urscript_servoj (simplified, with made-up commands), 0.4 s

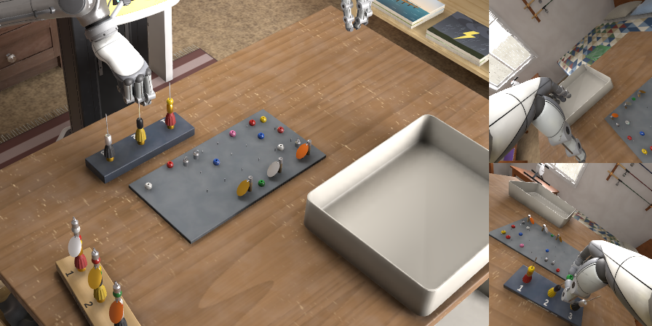R joints 70 82 -45 122 -101 76 -127, 530 -229 141, 2 7 -100, 99 13 3, 2, tips 18 38 122, 19 65 124, 7 47 74, -10 44 66. L joints 99 54 -56 100 77 -98 65, 678 135 323, 0 0 -100, -100 0 0, 104, tips 9 10 133, 25 -112 135, 6 -113 135, -11 -113 131. Torso joints 571. Camera 1686 -809 1203, -58 43 -69, 56 83 5
right: servoj([1.2291, 1.4246, -0.7836, 2.1239, -1.7588, 1.3226, -2.2167])
right: rq_move(251)
right: set_thumb([0.018, 0.038, 0.122])
right: set_index([0.019, 0.065, 0.124])
right: set_middle([0.007, 0.047, 0.074])
right: set_ring([-0.010, 0.044, 0.066])
left: servoj([1.7290, 0.9389, -0.9689, 1.7465, 1.3449, -1.7027, 1.1394])
left: rq_move(0)
left: set_thumb([0.009, 0.010, 0.133])
left: set_index([0.025, -0.112, 0.135])
left: set_middle([0.006, -0.113, 0.135])
left: set_ring([-0.011, -0.113, 0.131])
set_torso([0.571])

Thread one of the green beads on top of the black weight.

right: servoj([1.1652, 1.4147, -0.8083, 2.1559, -1.8341, 1.2740, -2.1837])
right: rq_move(255)
right: set_thumb([0.018, 0.041, 0.121])
right: set_index([0.019, 0.063, 0.123])
right: set_middle([0.006, 0.047, 0.074])
